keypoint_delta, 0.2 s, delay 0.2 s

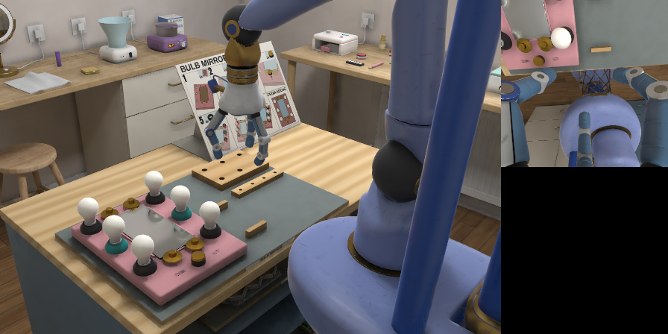R -12 454 949, 0 100 0, 98 0 21, 80, tips 0 -48 147, 41 24 147, -41 24 147. Base. Camera 696, 0 46 89, 100 -1 0

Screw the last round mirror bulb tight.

done
